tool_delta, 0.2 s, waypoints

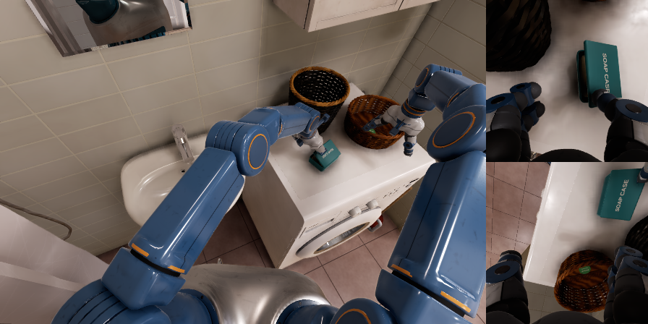R 468 597 508, -4 100 4, -67 -5 74, 115, tips 0 -72 116, 15 71 117, -15 70 118. L 246 693 562, 33 89 31, 63 3 -77, 64, tips 0 44 116, 15 -42 117, -16 -42 117. Camera 777, 0 82 57, 100 0 0

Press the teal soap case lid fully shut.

R500500500t500500500i500500500m500499500 L493491513500500500499t500500500i500500500m500500500
